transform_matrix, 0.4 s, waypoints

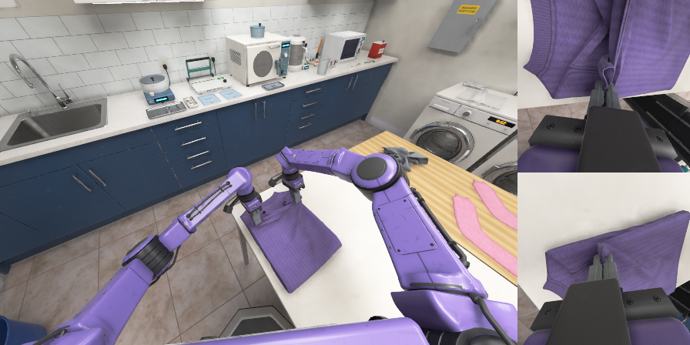R 556 -215 878, -30 -24 -92, -84 -40 37, 6. L 469 -29 878, -30 -24 -92, -84 -39 37, 7. Base. Camera 130 -7 1525, 68 -6 -73, -9 -100 0
right matrix: 0.455 -0.839 -0.298 0.556 -0.887 -0.395 -0.240 -0.215 0.084 0.374 -0.924 0.878; gripper: 0.006
left matrix: 0.452 -0.841 -0.297 0.469 -0.888 -0.393 -0.238 -0.029 0.084 0.371 -0.925 0.878; gripper: 0.007
base: 0.000 0.000 0.000

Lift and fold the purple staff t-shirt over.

right matrix: 0.450 -0.848 -0.279 0.558 -0.891 -0.404 -0.207 -0.214 0.063 0.342 -0.938 0.873; gripper: 0.034
left matrix: 0.451 -0.848 -0.279 0.477 -0.890 -0.406 -0.205 -0.025 0.060 0.341 -0.938 0.873; gripper: 0.023
base: 0.000 0.000 0.001
